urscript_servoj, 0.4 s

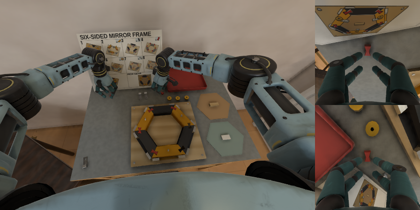R joints 82 15 -102 62 90 -65 -93, 576 -55 36, 8 11 -99, -78 63 1, 22, tips 19 -19 131, 19 19 131, -19 19 131, -19 -19 131. L joints 79 29 -96 57 -90 82 -72, 561 230 38, -14 3 -99, -19 -98 0, 21, tips 19 19 131, 19 -19 131, -19 -19 131, -19 19 131. Torso joints 751. Base. Head -5 58. Camera 124 -5 587, 53 -5 -85, -9 -100 0
servoj([1.4241, 0.2536, -1.7881, 1.0764, 1.5761, -1.1376, -1.6298]) # right
rq_move(205) # right
set_thumb([0.019, -0.019, 0.131]) # right
set_index([0.019, 0.019, 0.131]) # right
set_middle([-0.019, 0.019, 0.131]) # right
set_ring([-0.019, -0.019, 0.131]) # right
servoj([1.3775, 0.5022, -1.6812, 1.0017, -1.5628, 1.4378, -1.2535]) # left
rq_move(206) # left
set_thumb([0.019, 0.019, 0.131]) # left
set_index([0.019, -0.019, 0.131]) # left
set_middle([-0.019, -0.019, 0.131]) # left
set_ring([-0.019, 0.019, 0.131]) # left
set_torso([0.751])
set_base([0.000, 0.000, 0.0000])
set_head([-0.0882, 1.0118])

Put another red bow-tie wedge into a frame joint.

servoj([1.3931, 0.2339, -1.7914, 1.0408, 1.5645, -1.1157, -1.6410]) # right
set_base([0.000, 0.000, -0.0003])
